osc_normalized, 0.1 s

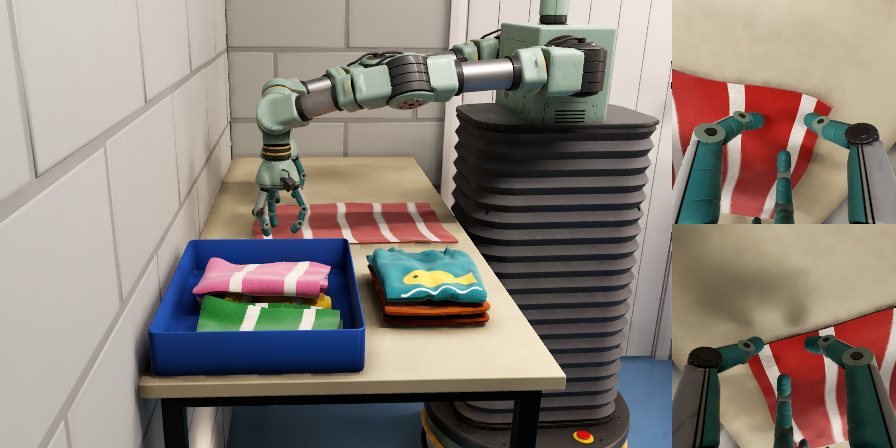R 658 -57 38, 0 0 -100, -71 70 0, 53, tips 0 -35 146, 30 17 147, -30 17 147. L 663 188 35, 0 0 -100, 70 72 0, 53, tips 0 34 147, 30 -17 146, -30 -17 147. Base. Camera 652 1603 506, -8 -95 -31, -100 8 1

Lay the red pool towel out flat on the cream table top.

[0.000, 0.000, 0.000, 0.000, 0.000, 0.000, 0.24, 0.000, 0.000, 0.000, 0.000, 0.000, 0.000, 0.000, 0.000, 0.000, -0.010, -0.008, 0.001, 0.000, 0.000, 0.000, 0.25, 0.000, 0.000, 0.000, 0.000, 0.000, 0.000, 0.000, 0.000, 0.000, 0.000, 0.000, 0.000]
